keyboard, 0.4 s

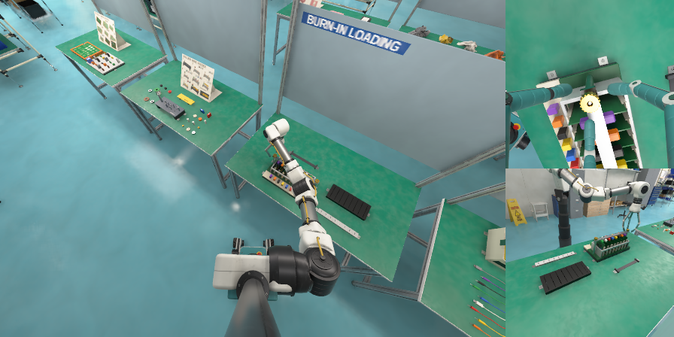R 154 1030 660, 0 100 0, 99 0 13, 53, tips 0 -33 199, 29 16 199, -29 17 200. Base. Camera 1197, 0 88 47, 100 0 0

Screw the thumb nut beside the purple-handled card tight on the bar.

> a1 r33 s3 x1
